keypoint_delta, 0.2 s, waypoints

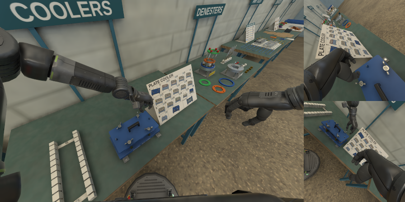R 314 315 210, 0 100 0, -75 0 66, 36, tips 15 21 124, 23 72 125, 6 72 125, -10 40 66, -21 39 60. L -35 458 374, 0 100 0, -84 0 -55, 18, tips 15 -24 124, 15 -70 126, 6 -44 74, -10 -40 66, -22 -39 59. Base. Head -3 46. Camera 627, 0 72 69, 100 0 0

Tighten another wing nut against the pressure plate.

R500500500504500497497500503t500499500i500500500m500501500r500500500l500500499 L506498500505499497492499499t500500500i500500500m500500500r500500500l500500500 B500500500
